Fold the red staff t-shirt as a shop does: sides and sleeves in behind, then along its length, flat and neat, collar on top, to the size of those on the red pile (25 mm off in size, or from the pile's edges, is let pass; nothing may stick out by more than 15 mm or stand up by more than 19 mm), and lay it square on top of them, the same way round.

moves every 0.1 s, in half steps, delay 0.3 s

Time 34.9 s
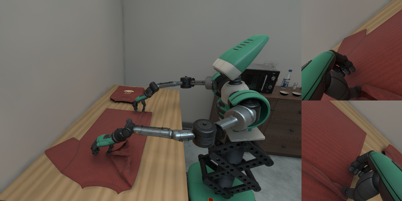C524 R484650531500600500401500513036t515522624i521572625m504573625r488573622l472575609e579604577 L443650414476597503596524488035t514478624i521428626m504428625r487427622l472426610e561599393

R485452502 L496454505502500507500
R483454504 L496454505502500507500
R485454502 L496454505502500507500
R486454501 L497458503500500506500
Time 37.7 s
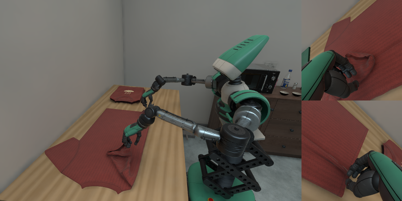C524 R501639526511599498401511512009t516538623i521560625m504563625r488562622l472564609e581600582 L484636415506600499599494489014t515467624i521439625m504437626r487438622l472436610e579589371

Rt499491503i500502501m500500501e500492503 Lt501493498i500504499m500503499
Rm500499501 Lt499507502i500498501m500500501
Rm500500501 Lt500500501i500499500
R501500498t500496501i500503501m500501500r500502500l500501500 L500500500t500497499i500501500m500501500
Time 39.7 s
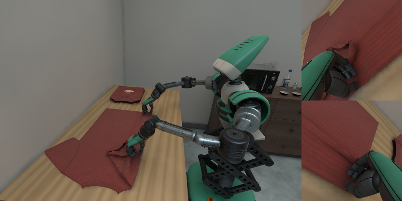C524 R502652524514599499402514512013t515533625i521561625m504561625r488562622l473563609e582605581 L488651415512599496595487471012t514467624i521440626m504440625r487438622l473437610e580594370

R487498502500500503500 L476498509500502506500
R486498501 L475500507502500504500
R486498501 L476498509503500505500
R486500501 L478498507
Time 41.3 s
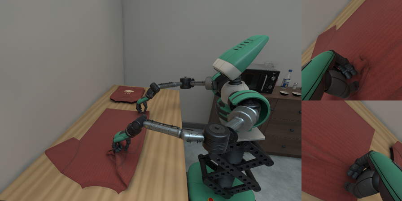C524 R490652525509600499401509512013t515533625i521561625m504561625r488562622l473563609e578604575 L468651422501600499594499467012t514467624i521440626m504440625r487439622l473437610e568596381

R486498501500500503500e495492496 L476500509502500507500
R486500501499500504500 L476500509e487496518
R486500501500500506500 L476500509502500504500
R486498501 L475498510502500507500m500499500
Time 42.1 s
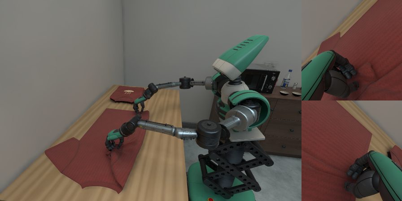C524 R484652526504600500401504512013t515533625i521561625m504561625r488562622l473563609e576604573 L458651426493600502594507467012t514467624i521440626m504439625r487439622l473437610e563597388

R487500502500500503500 L475500510500500506500
R486496501500500503500 L478496507500498506500
R493484502 L489486498500496503500t501500500
R501472498500500503500 L499472489500494500500
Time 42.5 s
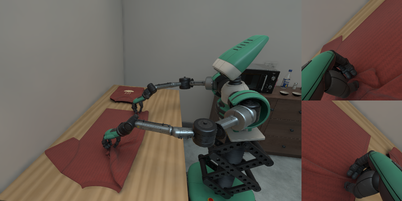C524 R481652526502600500401502512013t515533625i521561625m504561625r488562622l473563609e575604572 L453651428489599504594511468013t514467624i521440626m504439625r487439622l473437610e561598393

R506464500 L507462482498492499500
R507464501 L510460482498492499500
R507464501 L509462481500492497500
R507466498 L507464482500492497500
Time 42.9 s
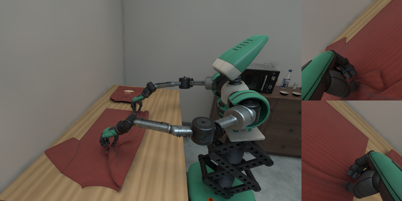C524 R479648526500600500401500512013t515533625i521561625m504561625r488562622l473563609e575603571 L451648427488599503595512471013t515467624i521440626m504439625r487439622l473437610e560597394

R505464497 L507464482500490497500
R506466500 L506466484500492497500
R503478500 L504476490
L503490497498498499500
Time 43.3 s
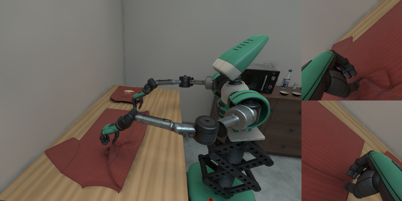C524 R481641526500600500401500512013t515533625i521561625m504561625r488562622l473563609e575600573 L452640423489599502596511476013t515467624i521440626m504439625r487439622l473437610e561594391

R500500500
L500500500
hold
hold
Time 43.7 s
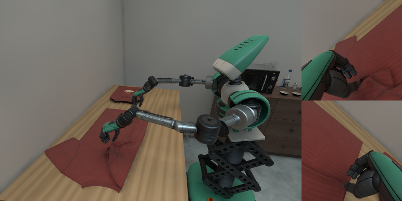C524 R481638526500600500401500512013t515533625i521561625m504561625r488562622l473563609e575599573 L453636421490600502597510479013t515467624i521440626m504439625r487439622l473437610e562592390

R503498500
hold
hold
hold
R502498501 L502498501
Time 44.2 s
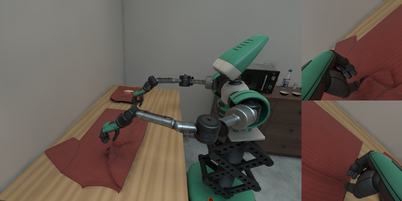C524 R481637526500600500401500512013t515533625i521561625m504561625r488562622l473563609e575599573 L453636421490600502597510479013t515467624i521440626m504439625r487439622l473437610e562592390

R503498503 L503498503 B501501500
R506498505 L506498505 B502503500
R508500509 L509500508 B504505500
R511502512 L512502511e506492490 B505506500
R515500513e510492519 L514500512 B506508500
R517500517e513492522 L517500517 B506509500
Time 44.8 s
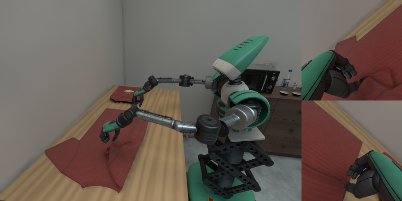C524 R481637526500600500401500512013t515533625i521561625m504561625r488562622l473563609e575599573 L453636422490600501597510479013t515467624i521440626m504439625r487439622l473437610e561592389

R518496519e516498522 L521500518 B508510499
R521500518 L521500518 B509511500
R521500521 L520498523 B509512500
R523502523 L521502524 B509513500
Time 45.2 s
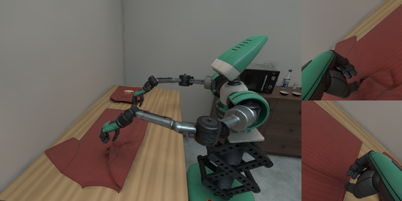C524 R481637527500600500401500512013t515533625i521561625m504561625r488562622l473563609e575598574 L453636422490600502597510479013t515467624i521440626m504439625r487439622l473437610e560590384

R524498524 L524500524 B510513500
R526498525 L527498524 B511514500
R524502527 L524500524 B511514500
R524502527 L523500525 B510514500
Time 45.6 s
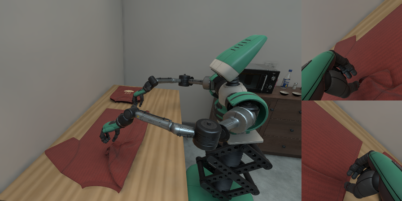C524 R481637527500600500401500512013t515533625i521561625m504561625r488562622l473563609e574599575 L453636422490600502597510479013t515467624i521440626m504439625r487439622l473437610e557590378

R523500523 L524500524 B510513500
R523498523 L526498522 B510512500
R523498523 L523498523 B510512500
R520500523 L520500520 B508511500
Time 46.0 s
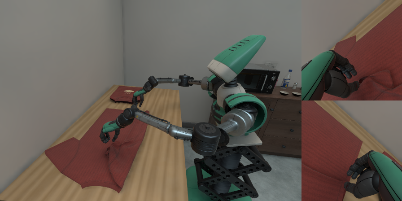C524 R481638527500600500401500512013t515533625i521561625m504561625r488562622l473563609e574599575 L453636422490600502597510479013t515467624i521440626m504439625r487439622l473437610e554590371

R518500519 L518500519 B508511500
R518498516 L518498516 B507509500
R515498513 L514498515 B506508500
R511500512 L511500512 B504506500
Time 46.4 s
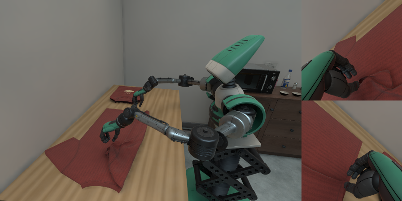C524 R481637527499600500401499512013t515533625i521561625m504561625r488562622l473563609e574600575 L453636423490599502597510479013t515467624i521440626m504439625r487439622l473437610e550590366

R509500508 L511498509 B504505500
R506498505 L507498504
hold
L502500501
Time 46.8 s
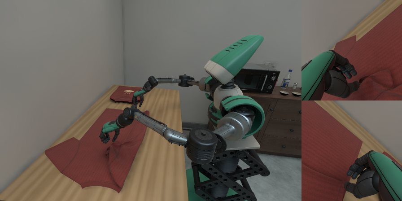C524 R481638527500600500401500512013t515533625i521561625m504561625r488562622l473563609e574600575 L453636422490599502597510479013t515467624i521440626m504439625r487439622l473437610e548590362

hold
hold
hold
R499502502t500498500i500502500m500502500r500502500l500502500 L498502496498502499500t500502500i500497500m500498500r500498500l500498500
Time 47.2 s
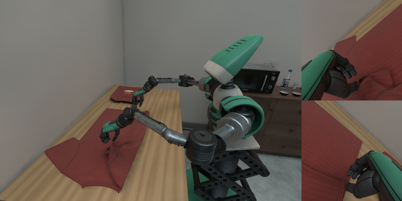C524 R481637527500600500401500512013t515533625i521561625m504561625r488562622l473563609e574600575 L453636422490600502597510479013t515467624i521440626m504439625r487439622l473437610e547590361

R499504504i500503500 L497502495500504497500t500503500r500497500l500497500
R498506506t500496500i500504500m500504500r500504500l500504500 L495504493500506497500t500504500i500496500m500496500r500496500l500496500
R496508507t500498500i500502500m500502500r500502500l500502500 L494506492498508496500i500498500m500498500r500498500
R496510507t500495500i500504500m500505500r500504500l500505500 L494508489498510496500t500504500i500496500m500496500r500496500l500496500
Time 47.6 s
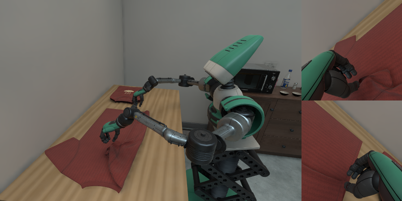C524 R481637527500600500401500512014t515532625i521561625m504561625r488562622l473564609e574600575 L453636422491600502597510479014t515467624i521439626m504439625r487438622l473437610e547590362

R496510507t500498500i500502500m500502500r500502500l500502500 L492508488500510494500t500502500i500498500m500498500r500498500l500498500
R496510507t500495500i500505500m500505500r500505500l500505500 L492508488500510494500t500505500i500495500m500495500r500495500l500495500
R496508507t500498500i500502500m500502500r500502500l500501500 L492506491500510494500t500502500i500498500m500498500r500498500l500498500
R495508509t500495500i500505500m500505500r500505500l500505500 L495506490498510496500t500505500i500495500m500495500r500495500l500495500
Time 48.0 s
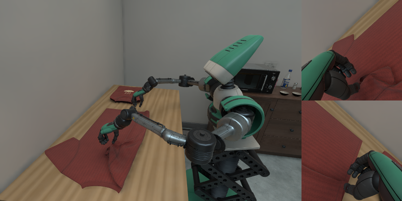C524 R480639529500600500401500512021t515529625i521565625m504565625r488565622l472567609e575600575 L452638420493600501596507473021t515471624i521435626m504435625r487434622l473432610e547591362

R496508507t500498500i500502500m500501500r500501500l500501500 L495506490498508496500t500502500i500498500m500498500r500498500l500498500
R498508506t500494500i500506500m500505500r500505500l500506500 L495506490498508496500t500506500i500495500m500495500r500495500l500495500
R499506504 L494506492498506496500
Ri500503500 Lm500497500
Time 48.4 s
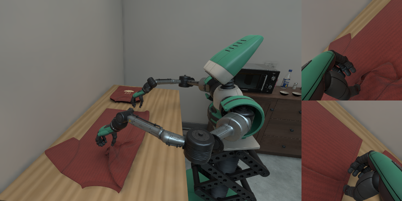C524 R479641530500600500401500512029t515525625i521569625m504569625r488570622l472571609e575601575 L450640418498600501594503467029t515475624i521431626m504431625r487430622l473428610e546591363

R499500502
hold
hold
hold
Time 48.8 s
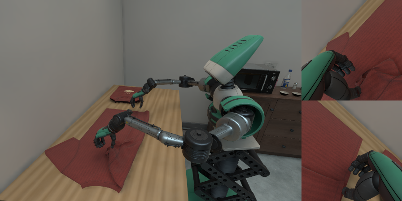C524 R479643531500600500401500512039t515520625i521574625m504574626r487574622l472577609e575601575 L449641416500600500593500463039t515480624i521426626m504426625r487426622l473424610e545592365

hold
L501500498
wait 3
R498508496 L493510499
R497518492498500499500 L486520498
R495524490 L482526500
R495522493 L483524498502502501500
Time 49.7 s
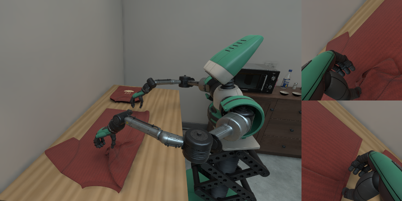C524 R479643531500600500401500512040t515519625i521574625m504574626r487575622l472577609e575601575 L450641416500600500593500463040t515481624i521426626m504426625r487425622l473424610e545592364

R498518496 L490520499
R501516498 L496516499
R500514500 L498514499
R500514500 L500514500
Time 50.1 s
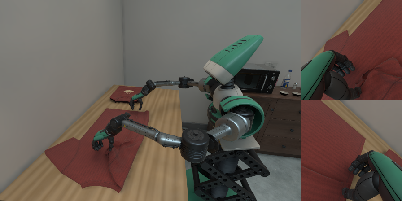C524 R478647530500600499401500512040t515519625i521574625m504574626r487575622l472577609e574603574 L446646416500600500593500462040t515481624i521426626m504426625r487425622l473424610e543594367

R500516500 L500516500
R500514500 L500514500
R500508500 L502510501
hold
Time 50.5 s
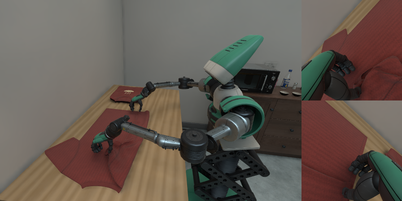C524 R478650529500600499401500512040t515519625i521574625m504574626r487575622l472577609e574604573 L446649416500600500592500462040t515481624i521426626m504426625r487425622l473424610e543595368

hold
hold
hold
R502500501
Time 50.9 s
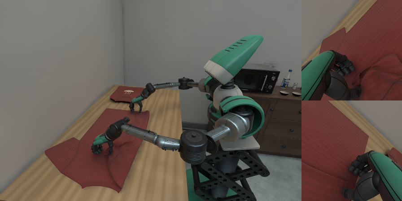C524 R478652529500600499401500512040t515519625i521574625m504574626r487575622l472577609e574605573 L446651416500600500592500462040t515481624i521426626m504426625r487425622l473424610e543596368

R502502501 L501500498
hold
R500502500 L500502500
R500502500
R500504500
hold
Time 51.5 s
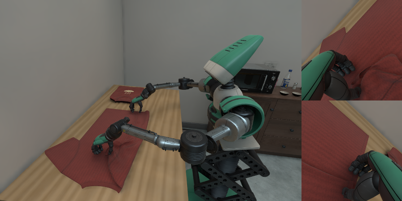C524 R478652530500600499401500512040t515519625i521574625m504574626r487575622l472577609e574605573 L446651416500600500592500462040t515481624i521426626m504426625r487425622l473424610e543596368

R501502498 L500500500
R501502498
L500502500
R500502500
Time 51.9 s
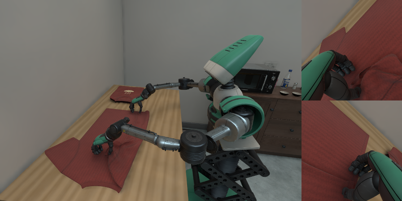C524 R478653530500600499401500512040t515519625i521574625m504574626r487575622l472577609e574605573 L446652416500600500592500462040t515481624i521426626m504426625r487425622l473424610e543597368

R500504500
Rt501500500
L500502500
hold
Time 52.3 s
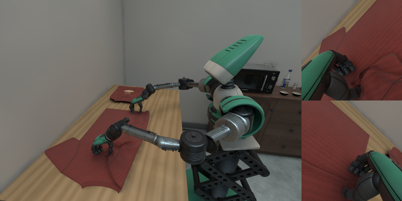C524 R478654529500600499401500512040t515519625i521574625m504574626r487575622l472577609e574605573 L446652416500600500592500462040t515481624i521426626m504426625r487425622l473424610e543597368

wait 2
R500498500 L500498500
R500496500t501502500i500498500m500498500r500498500l500498500 L501496498t500498500i500502500m500502500r500502500l500501500
R503496500t501507499i500497500m500498499r500494500l500494500 L503496500t500495500i500503500m500501500r500506500l500506500
Rt501516497i500493499m500496499l500494500 L504498498t500497500m500502500r500502500l500500499
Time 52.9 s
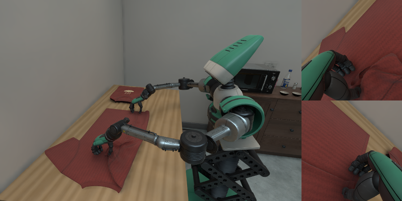C524 R478654529500600499401500512040t515519624i521574625m504574625r487575622l472577609e574606573 L446652416500600500592500462040t515481624i521426626m504426625r487425622l473424610e543597368

R506498500t502527492i500487497m500493498r500495500l500495500 L504498498t500495499i500503499r500505500l500505500
R506498500t502526492i500486497m500492498r500497500l500497500 L505500497t501487497i500508498m500504499r500505500l500505500
R506500500t499492502i500501501m500498501r500499500l500499500 L505500497t500497500i500503500m500504500r500503500l500504500
R506500500t499491504i500503502m500501501r500496500l500496500 L505500497t500496500i500502500m500501500r500503500l500503500
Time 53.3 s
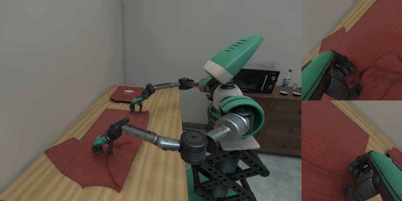C524 R478653529500600499401500512031t516525624i521571625m504572625r487570622l472572609e574605573 L446652416500600500592500462035t515478624i521429626m504427625r487429622l473427609e543597368

R506500500t498483506i500505503m500501502r500499500l500498500 L506500500t501488497i500507499m500504499r500503500l500503500
R506498500t500497501i500501500r500496500l500495500 L506500500t500500501i500503500m500503500
R506498500t501511497i500494498m500496499r500496500l500496500 L506500500t500501502i500502501m500504501
R506500500t500502501i500496500m500496500 L505498497t499503502i500501501m500503501r500503500l500503500
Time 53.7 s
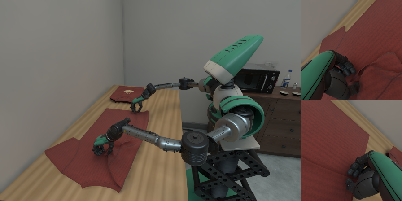C524 R479653529500600499401500512016t516535622i521565624m504567625r488567622l472569609e575605574 L447652415500600500593500462025t515472623i521433625m504431625r487433622l473431609e544597366

R506500500i500498501m500495500 L505498497m500504501
R506500500t499496503i500499502r500497500l500497500 L505498497t500496500i500505500m500505500r500504500l500505500
R506498500t500498501i500499500r500497500 L504500498m500505500r500503500l500503500
R506500500t501512496i500493498m500497499r500495500l501495500 L505500497t501490497i500506498m500503498r500505500l500505500
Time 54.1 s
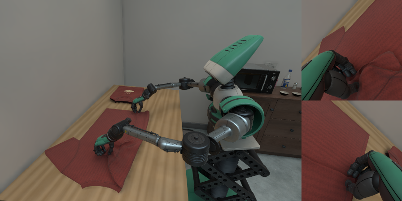C524 R480653529500600499401500512010t516538622i521561624m504564625r488562622l472564609e576605575 L448652415500600500592500462019t515469624i521437625m504434625r487436622l473434609e545597366

R506500500t500502500i500496500m500498500r500498500l501497500 L505500497t502476490i499513495m500507497r500506500l500505500
R506500500t500503500i500496500m500495500r500496500l500495500 L505500497t504465482i499519492m501510496l500505500
R506498500i500497501r500495500l500495500 L506500500t504471485
R506498500t500502501i500495500m500495500r500495500l500495500 L506500500
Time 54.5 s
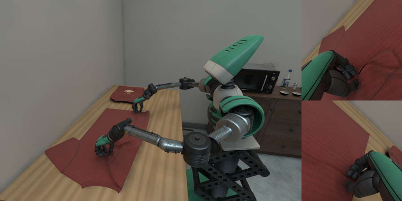C524 R481653529500600499401500512010t515536624i521560625m504561625r488559622l472561609e576605575 L449652415500600500592500462009t515464624i521442625m504440625r487441622l472439609e545597365

Rt500503500i500495500m500495500r500494500l500494500 Lt504473485i498519492m500507497r500501500l500501500
Rt500504500i500494499m500495500r500494500l500494500 Lt504473485m500508497r500502500l500502500
Rt500506500i500493499m500495500 Lt504472485i497520492
Ri500493498m500495500 Lr500502500
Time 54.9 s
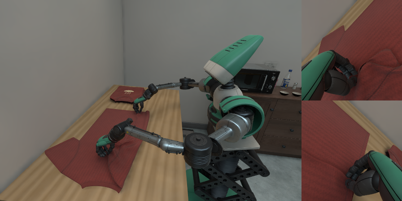C524 R482653529500600499401500512002t515539624i521555626m504556625r487553622l472555609e577605576 L450652414500600500592500462000t516456621i522443625m505444624r487445622l472444609e546597364

Rt500504499m500494499 Lm500509496l500501500
Rt501517493i499490496m500495497 Lt503473485m500509496r500502500l500502500
Rt503531486i498483493m501492495 Lm500510496
Rt505542477i497477489m501490493 L500498500t504473485
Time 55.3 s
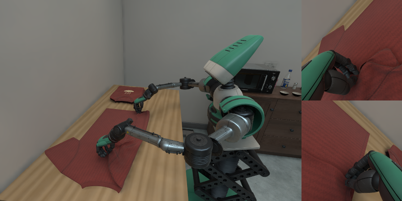C524 R482653529500600499401500512000t515539626i521553626m504552626r487548622l472549610e577605576 L450652414500600500592500462000t516454621i527444625m504444624r487447622l472446609e546597363

Li491519492r500501500
Ll500501500
Rt506536479m503491495 Lt504473484m501510495r500501500
Lr500501500
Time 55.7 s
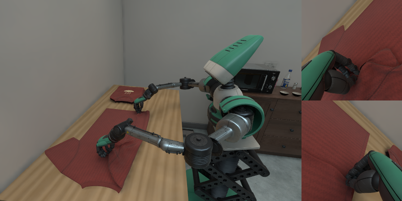C524 R482653529500600499401500512000t514541625i519552626m503550625r487547622l472549609e577605576 L450652414500600500592500462000t516453621i528445625m503445625r487449622l472447609e546597364

Lt504478486
hold
hold
Lt505479488
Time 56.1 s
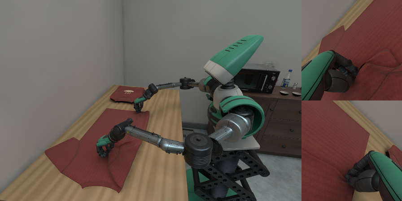C524 R483653529500600499401500512000t515545624i522552626m503549624r487547622l472549609e577605576 L450652414500600500592500462000t515447619i528450624m503444625r487450622l472448609e546596364

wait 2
Lr500501500l500501500
hold
Lm502513494
hold
R503496500 L504492498500498500500
R506492500 L507486498
R506486500 L508478497500496500500t504481487
R508482499m502490495 L510474498
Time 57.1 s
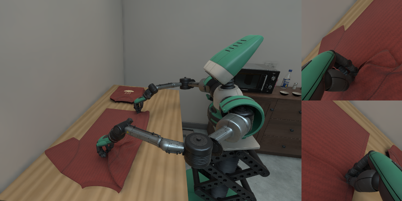C524 R483653529500600499401500512000t515545624i522552626m503549625r487547622l472549609e577605576 L450652414500600500592500462000t515445619i528450624m503443626r487451622l472449609e546596364

R508480499 L510472498500496500500
R510480498 L511472496498496499500
R508482499502502501500 L511472496498496499500
R508482499 L511472496500496500500
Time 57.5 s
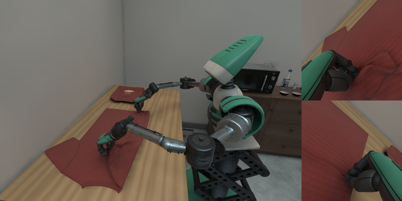C524 R484650529500600500401500512000t515545624i522552626m504550625r487547622l472549609e578605576 L452647414500600500593500464000t515445619i527450624m503443626r487452622l472449609e547595362

R507484501 L510476498
R506486500 L507482498500498500500
L504490498
hold
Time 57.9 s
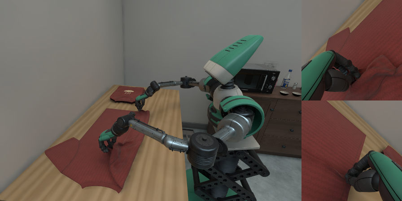C524 R485646529499600500401499513000t516545624i522552626m506550625r487547622l472549609e579604577 L454642413500600500594500467000t515445618i527451624m503443626r487452622l472449609e549593360

L500498500
hold
hold
hold
R506494500 L506490500500498500500
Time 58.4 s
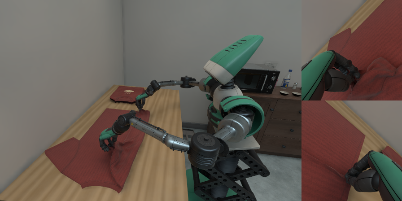C524 R486645529500600500401500513000t516545624i522552626m506550625r487547622l472549609e579603577 L455640413500600500595500467000t515445618i527451624m503443626r487452622l472449609e549593359

R508490499 L510480498
R511486499 L513470498500496500500
R513486501501500498500 L514468496
R513484501 L515466495500496500500
R514484499 L518466495e511482488
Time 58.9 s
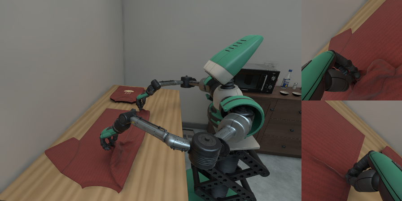C524 R487644529500600500401500513000t516545624i522552626m506550625r487547622l472549609e579603578 L456638413500600500595500468000t515445618i527451624m503443626r487452622l472449609e550592359

R517482499 L521464494498496499500
R518482500 L524462494498496499500m502513494
R520482499 L527462497500496500500
R520484499 L528462495500496500500
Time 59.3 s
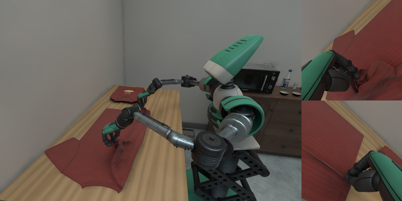C524 R490641529500600501401500513000t516545624i522552626m506550625r487547622l472549609e580602579 L459631412500600500596500471000t515445618i527451624m503443626r487452622l472449609e552589356

R521484497 L531462492500494500500t504481488
R523484498 L533462492501494498500
R523486498 L535464491500494497500
R524486500 L536464492498496499500
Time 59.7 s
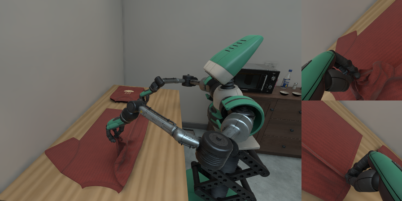C524 R493638529500600501401500513000t516545624i522552626m506550625r487547622l472549609e583600580 L464623411500600500597500474000t515445618i527451624m504442626r487452622l472449609e554587354

R525486498e515486510 L538466493498496499500
R525486498 L541468493500496500500
R525488498498498499500 L542470492500494500500
R525490498 L542472492
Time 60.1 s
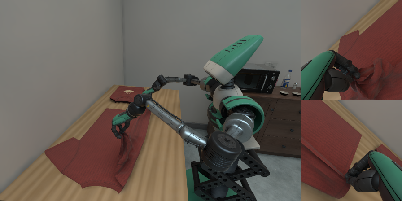C524 R498635528500600501401500513000t516545624i522552626m506550625r487547622l472549609e585599582 L471616409500600500597500478000t515445618i527451624m504442626r487452622l472449609e558585350

R525490498 L543474493500496497500
R525490498 L543476493500496497500
R525492498 L543480493500494500500
R525494498 L543482493
